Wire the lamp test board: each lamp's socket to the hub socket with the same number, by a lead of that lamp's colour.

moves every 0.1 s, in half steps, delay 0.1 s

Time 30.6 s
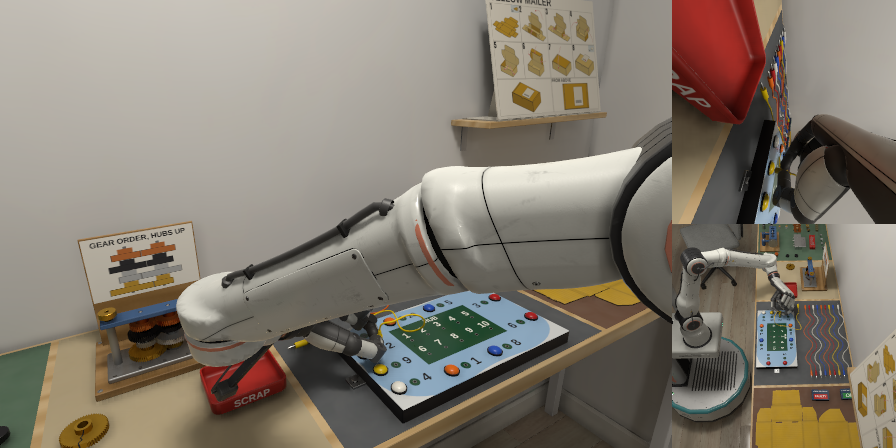C518 R517593389583555512493488599000t523554654i526577657m510564589r485561579l468560572e548514298

R503506499t505516492i504484489
R503512499t505517491i504482488
R503514499t505518491i504481488
R503516499
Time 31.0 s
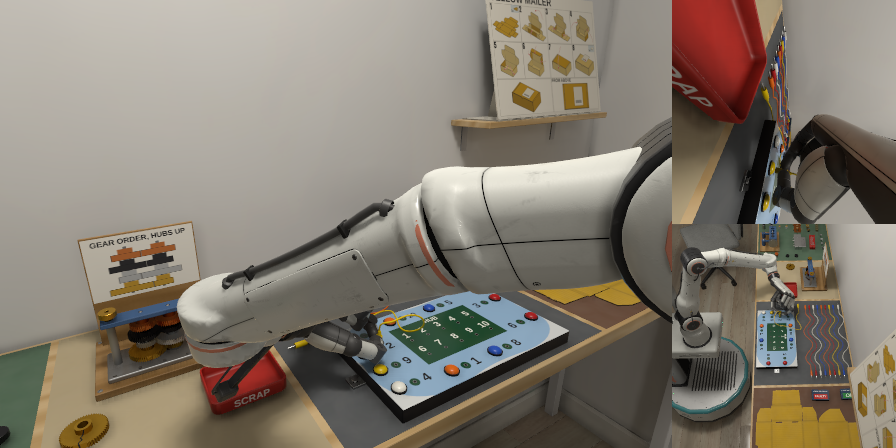C518 R517594389583555512493488599000t524554654i526577657m510564589r485561579l468560572e548514298

R504516497
hold
hold
hold
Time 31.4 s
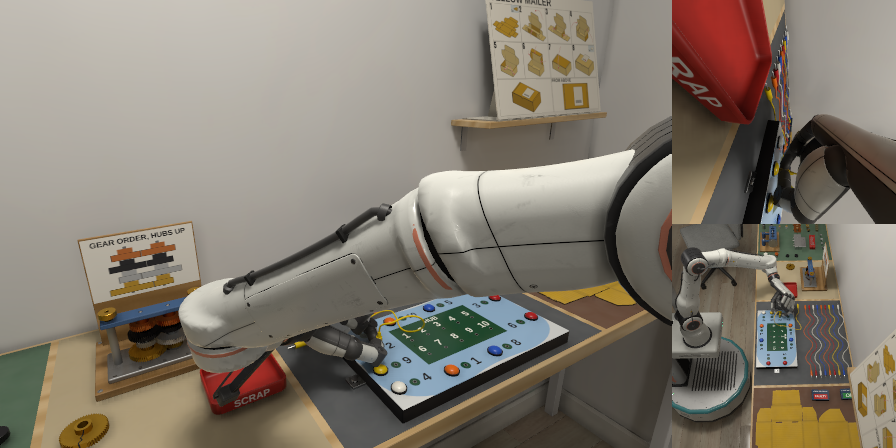C518 R517595389583555513493488599000t523554654i527577657m510564589r485561579l468560572e548515298

hold
hold
hold
hold
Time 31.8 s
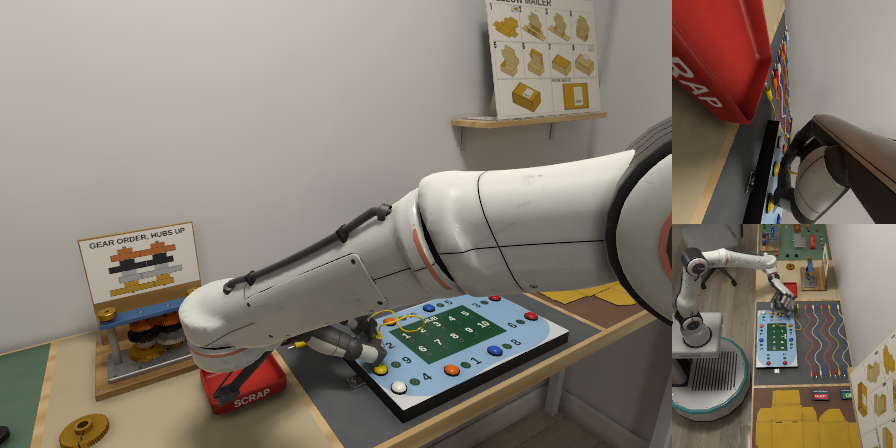C518 R517595389582555513493488599000t523554654i527577657m510564589r485561579l468560572e548515298

hold
R503504499t505514493i503485491
R503500499t502505498i501495497
R502498496t499499500i498500500
